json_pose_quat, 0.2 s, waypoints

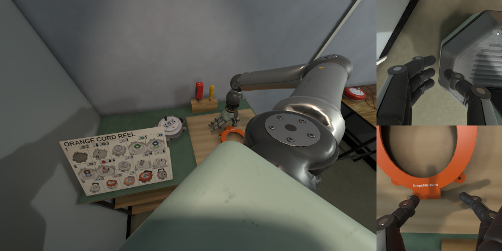R 300 -604 863, -4 -6 -100, 57 82 -7, 67, tips 0 -44 145, 23 102 129, 0 42 147, -23 103 129. L 121 283 435, 1 -1 -100, 1 -100 1, 13, tips 0 17 145, 23 -15 147, 0 -15 147, -23 -15 147. Base. Head -46 52. Camera 104 -56 1539, 43 -44 -79, -72 -70 0
{"right": {"position": [0.300, -0.604, 0.863], "rotation": [0.010, -0.298, -0.954, 0.033], "gripper": 0.067, "thumb": [0.000, -0.044, 0.145], "index": [0.023, 0.102, 0.129], "middle": [0.000, 0.042, 0.147], "ring": [-0.023, 0.103, 0.129]}, "left": {"position": [0.121, 0.283, 0.435], "rotation": [0.003, 1.000, 0.004, 0.003], "gripper": 0.013, "thumb": [0.000, 0.017, 0.145], "index": [0.023, -0.015, 0.147], "middle": [0.000, -0.015, 0.147], "ring": [-0.023, -0.015, 0.147]}, "base": [0.000, 0.000, 0.000], "head": [-0.798, 0.902]}

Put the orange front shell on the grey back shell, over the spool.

{"right": {"position": [0.297, -0.610, 0.857], "rotation": [0.009, -0.298, -0.954, 0.034], "gripper": 0.068, "index": [0.023, 0.101, 0.130], "ring": [-0.023, 0.104, 0.128]}, "left": {"position": [0.120, 0.283, 0.435], "rotation": [0.000, 1.000, 0.000, -0.001], "gripper": 0.014}, "base": [0.000, 0.000, 0.001]}
